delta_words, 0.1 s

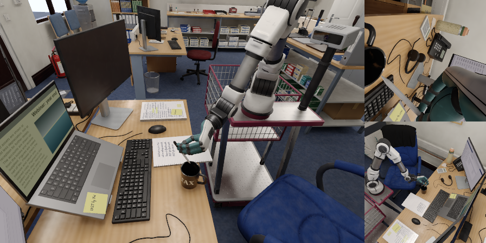R 16 493 498, -92 39 -5, 12 14 -98, 4, tips 15 35 125, 20 55 125, 4 53 126, -12 48 122. Camera 705, 2 60 80, 100 -4 0

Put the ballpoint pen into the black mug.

R right 4 down 16 tipaway 0 close 4t501517494i500491496m500494497r500499499
